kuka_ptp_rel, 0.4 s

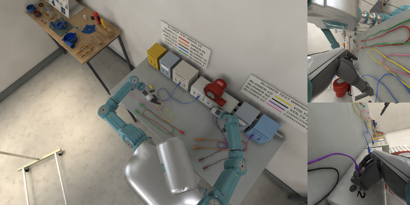R joints 65 6 -64 53 75 -45 -76, 616 39 49, 52 7 -85, -13 99 0, 1, tips 22 36 106, 19 58 108, 6 45 63. L joints -15 69 24 96 122 -82 -133, 379 424 145, 58 -28 -76, 42 91 0, 72, tips 15 12 123, 15 -105 124, 6 -44 74. Torso joints 352. Base. Camera 23 -62 1358, 23 35 -91, 68 -72 -11

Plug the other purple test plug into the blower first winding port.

R: PTP_REL {A1 -1.09, A2 1.81, A3 -1.10, A4 5.15, A5 -2.76, A6 0.31, A7 4.56}
R: GRIP(1.4)
R: SET_thumb({thumb_x 2.9, thumb_y -18.2, thumb_z 10.3})
R: SET_index({index_x -2.7, index_y 17.4, index_z 11.2})
L: PTP_REL {A1 -0.55, A2 -0.31, A3 0.82, A4 0.24, A5 -0.16, A6 -0.25, A7 0.06}
L: GRIP(71.8)
SET_base({forward 0.3, left -0.1, turn_left -0.01})
